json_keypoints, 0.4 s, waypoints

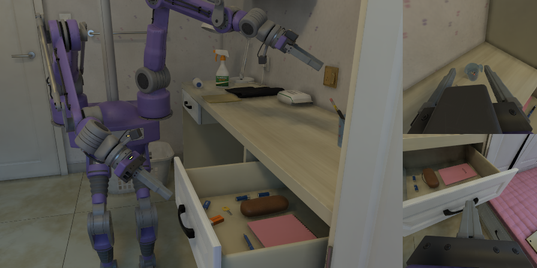R 633 130 147, 41 71 -57, 87 -50 0, 0. L 483 622 435, 52 69 -51, 80 -60 0, 70. Camera 1371 41 554, -92 23 -32, 24 97 -1
{"right": {"points": [583.6, 44.5, 216.1, 624.1, 134.8, 147.5, 641.4, 124.8, 147.4]}, "left": {"points": [421.6, 539.4, 497.1, 519.5, 594.6, 435.5, 447.5, 648.7, 435.5]}}

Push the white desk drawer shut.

{"right": {"points": [584.8, 60.0, 200.0, 625.3, 150.1, 131.1, 642.6, 140.0, 131.1]}, "left": {"points": [421.2, 539.3, 497.2, 519.1, 594.5, 435.6, 447.2, 648.7, 435.6]}}
